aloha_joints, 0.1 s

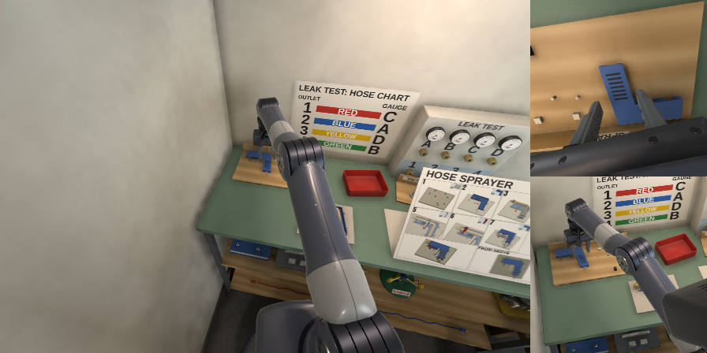R joints -13 77 18 0 85 15, 722 158 881, -1 0 -100, 2 100 0, 50. Torso joints 503. Base. Camera 22 156 1527, 67 1 -74, 2 -100 0
[-0.234, 1.349, 0.317, 0.000, 1.482, 0.257, 0.45, 0.503, 0.000, 0.000, 0.000]

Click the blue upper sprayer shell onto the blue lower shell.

[-0.235, 1.372, 0.275, 0.001, 1.494, 0.258, 0.45, 0.503, 0.000, 0.000, 0.000]
